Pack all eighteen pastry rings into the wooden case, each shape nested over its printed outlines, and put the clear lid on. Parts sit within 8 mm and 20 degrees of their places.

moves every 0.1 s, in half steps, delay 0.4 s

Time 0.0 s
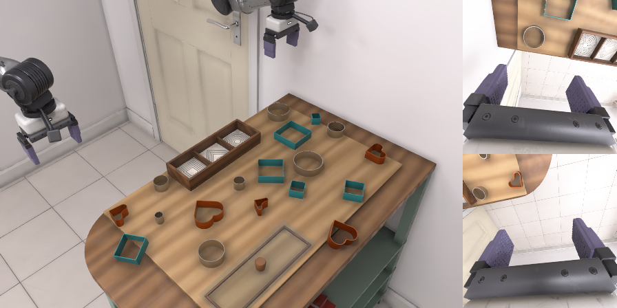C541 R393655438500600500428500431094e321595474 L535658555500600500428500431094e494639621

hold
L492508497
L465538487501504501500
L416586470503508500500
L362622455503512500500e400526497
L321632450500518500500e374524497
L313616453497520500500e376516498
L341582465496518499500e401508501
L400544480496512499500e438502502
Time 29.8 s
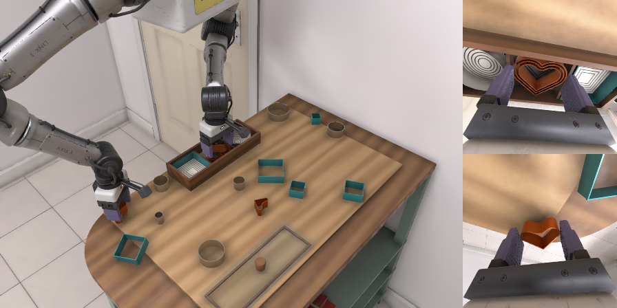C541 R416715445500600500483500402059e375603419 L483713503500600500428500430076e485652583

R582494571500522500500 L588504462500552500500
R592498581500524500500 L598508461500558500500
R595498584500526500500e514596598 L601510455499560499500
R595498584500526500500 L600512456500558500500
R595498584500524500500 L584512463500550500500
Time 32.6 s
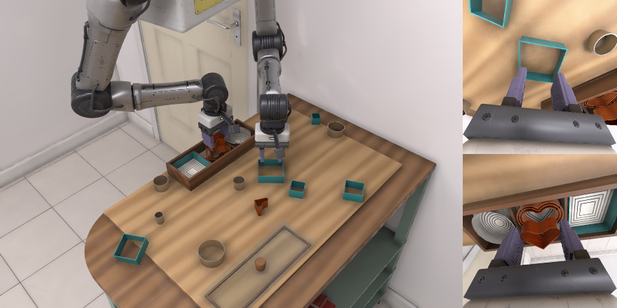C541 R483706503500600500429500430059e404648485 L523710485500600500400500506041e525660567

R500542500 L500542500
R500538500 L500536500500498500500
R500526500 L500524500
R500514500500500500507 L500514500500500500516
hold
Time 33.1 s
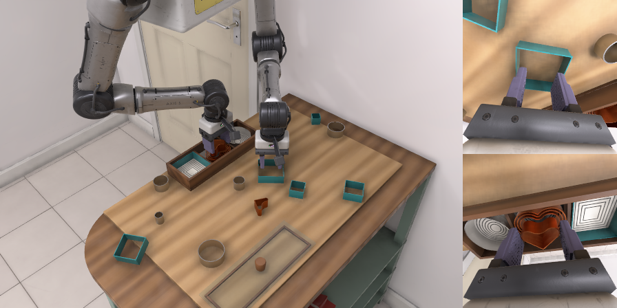C541 R483712503499600501429500430059e405649484 L523717485500600500400500506041e525660566

R500500500
hold
hold
hold
R500498500
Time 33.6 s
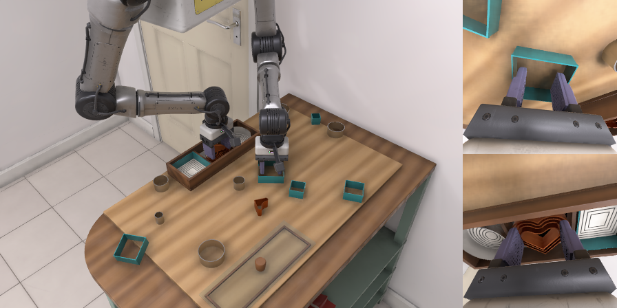C541 R483717503499600501429500430060e407649484 L523722485500600500400500506042e524660565

R500490500 L500490500
R500478500 L500476500
R500460500 L500458500
R497448497500502500500 L497446500
R490454487500506500500 L490442498500496500500
R479468470501510501463 L479448501500492500500
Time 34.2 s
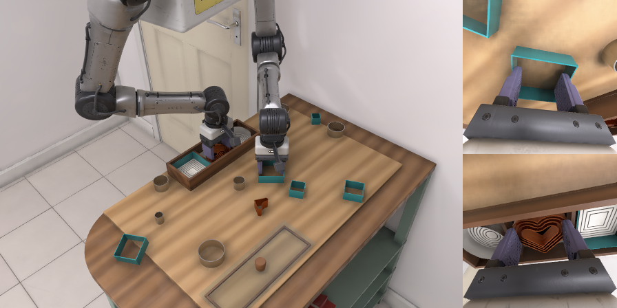C541 R483716503499600501429500430066e407649484 L523721485500600500400500506054e524660566

R464484446501518501500e461484471 L462464501500486500500
R452492424504526501500 L449482502500480500500
R438498404506532500500 L435494502500474500500
R431498397507536499500 L428496503500472500500
R428500391506538500500 L425496503500470500500
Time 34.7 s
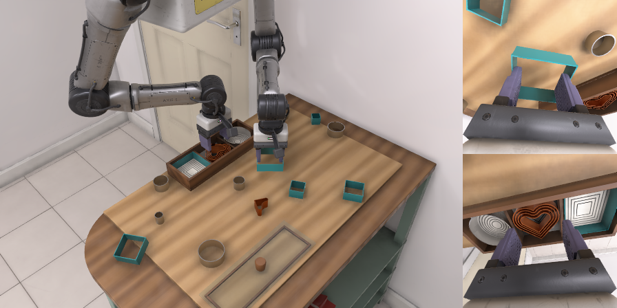C541 R481706501499600501426500432066e402647484 L521709485500600500400500503054e523660567

R428500391506538500500e437448444 L425498503500470500500e439494500
R430502390506538497500e442446442 L426500504501470499500
R430502390506538497500e446442444 L425500503500472500500
R428504389506538497500 L424500504500472500500
R430504390506538497500 L426500504500472500500
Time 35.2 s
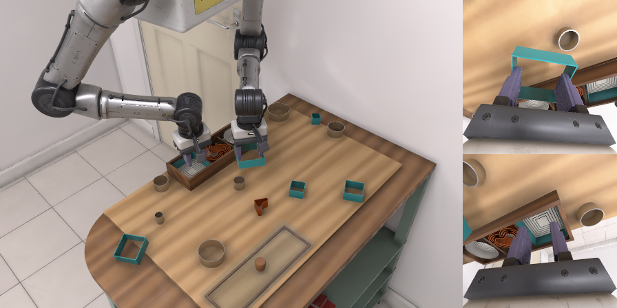C541 R465705477500600507410503456029e386638473 L505706486500600500402500481054e508660568

R430504390506538497500 L426502504500470500500
R430504390506538497500 L425502503500470500500
R430506390504538496500 L424502504500470500500
R432508393503536497500 L426504504500472500500
R442510409503532497500 L438506505500476500500
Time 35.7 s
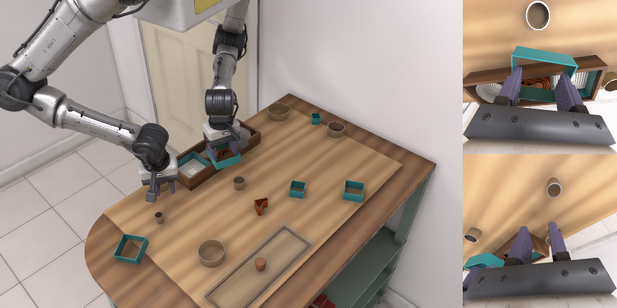C541 R447705449505599512401507489029e373623459 L486706487501600500410501456054e492656569

R456510429501524496500 L453508503500482500500
R471508453500516497500 L472506502500488500500
R482504473500510500500 L482502501500492500500
hold
R497500497
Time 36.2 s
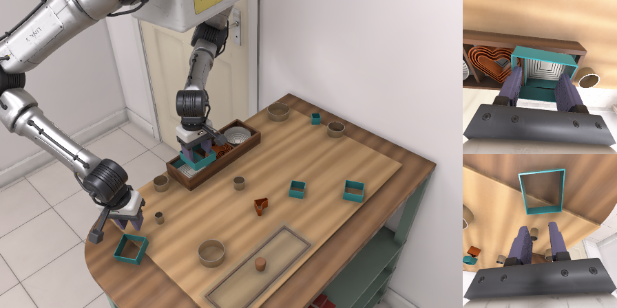C541 R429707421512598513403509522029e368613450 L467707488501600500424501435054e477651569

hold
hold
R504512501 L500508500500500503500
R508528506501498501500 L499516501
R511544509 L500532503
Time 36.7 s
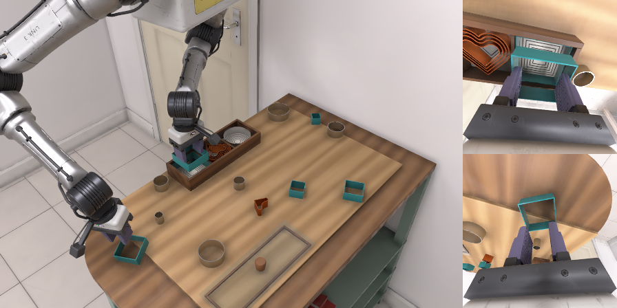C541 R425708414515598513405510530029e367612448 L463708489501600500429501430054e474649568

R510550507 L501544501
R507552507 L501548499
R507548507 L501542499e517510489
R504532504 L500528500
R501516501500500500516 L500514500500500500490
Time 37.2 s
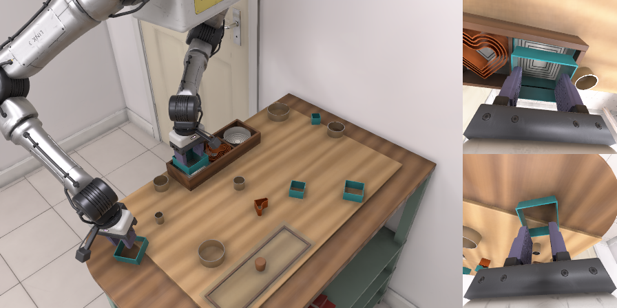C541 R426714415514598513405509529029e370616448 L463712489500600500429500430054e475649568

L497504500
hold
L500502500500502500493
hold
hold
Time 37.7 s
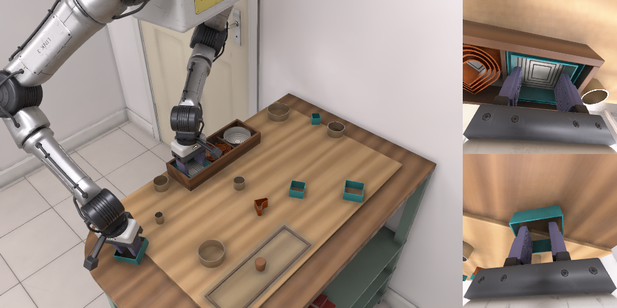C541 R428723417514598513405509529029e374623449 L463720489500600500429500430054e477651566

R500498500 L500498500
R500490500 L500488500
R500476500 L500476500
R500458500 L499460499
R501446501500498500500 L500448503500498500500
R505442511499494501500 L511448511500492500500
